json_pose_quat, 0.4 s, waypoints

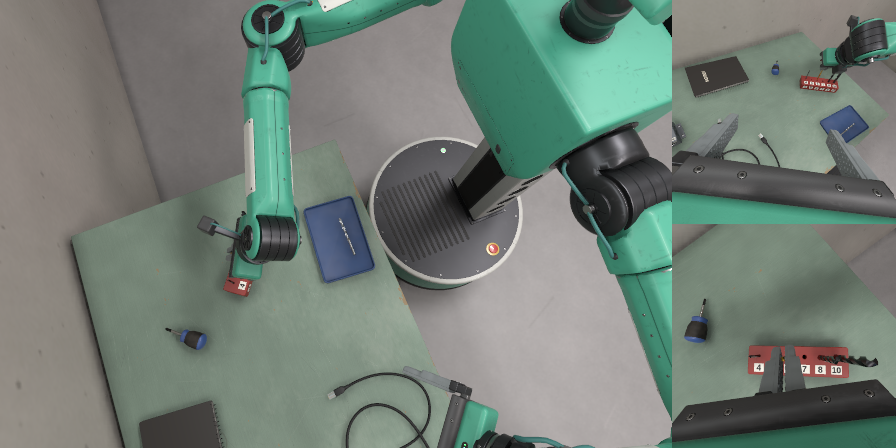R 695 56 959, 44 -23 -87, -45 -89 0, 4. L 523 415 1164, 56 -53 -64, -67 -74 2, 110. Camera 572 282 1820, -10 -23 -97, -93 37 1
{"right": {"position": [0.695, 0.056, 0.959], "rotation": [0.060, 0.940, -0.224, 0.249], "gripper": 0.004}, "left": {"position": [0.523, 0.415, 1.164], "rotation": [0.162, 0.846, -0.321, 0.395], "gripper": 0.110}}

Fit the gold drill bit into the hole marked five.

{"right": {"position": [0.709, 0.075, 0.961], "rotation": [0.060, 0.939, -0.229, 0.249], "gripper": 0.000}, "left": {"position": [0.523, 0.415, 1.163]}}
